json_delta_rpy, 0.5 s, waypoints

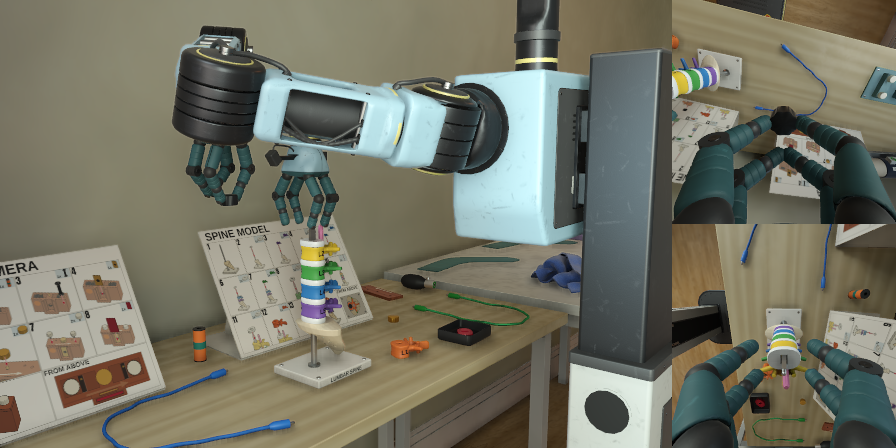R 448 97 303, 0 3 -100, 100 2 0, 49, tips 19 -34 131, 19 32 131, -19 32 131, -19 -31 131. L 439 297 368, 8 2 -100, -19 98 0, 21, tips 19 18 130, 19 -19 130, -19 -5 126, -19 5 126. Base. Camera -386 934 466, 66 -73 -15, -74 -67 -1

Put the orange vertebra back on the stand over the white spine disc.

{"right": {"position": {"x": -19.0, "y": -71.8, "z": 43.0}, "rotation": {"roll": 4.8, "pitch": 0.2, "yaw": -5.8}, "grip": 0.53, "thumb": {"thumb_x": 0.0, "thumb_y": -3.4, "thumb_z": 0.3}, "index": {"index_x": 0.0, "index_y": 6.0, "index_z": 0.3}, "middle": {"middle_x": 0.0, "middle_y": 6.0, "middle_z": 0.3}, "ring": {"ring_x": 0.0, "ring_y": -6.0, "ring_z": 0.3}}, "left": {"position": {"x": -0.1, "y": 0.2, "z": 0.1}, "grip": 0.05, "thumb": {"thumb_x": 0.7, "thumb_y": -20.0, "thumb_z": -8.1}, "index": {"index_x": -2.0, "index_y": 31.0, "index_z": -17.0}, "middle": {"middle_x": 0.0, "middle_y": 15.0, "middle_z": -9.0}, "ring": {"ring_x": 0.0, "ring_y": -15.0, "ring_z": -9.0}}, "base": {"forward": -0.2, "left": -0.1, "turn_left": 0.0}}
